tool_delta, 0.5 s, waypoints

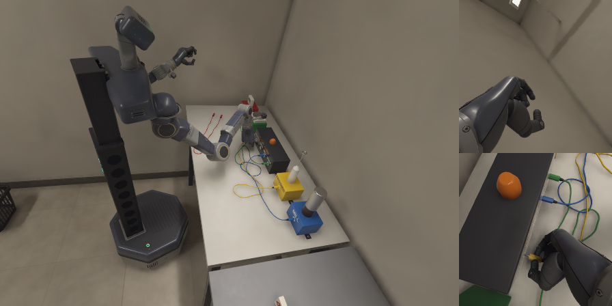R 259 842 1074, 30 77 56, 11 56 -82, 1, tips 17 34 106, 18 57 108, 7 45 62, -10 43 56, -22 42 51. L -133 487 1365, 82 17 55, -14 99 -9, 12, tips 17 -28 107, 17 -67 108, 6 -43 74, -10 -40 66, -22 -39 59. Base. Camera 872, 9 66 74, 99 -14 0

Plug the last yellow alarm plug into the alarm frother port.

R504499502500500500499t502510495i502490494m500500501r500500500l501499500 L500501501500500500499t498501500i500501499m500500500r500500500l501500499 B500500501
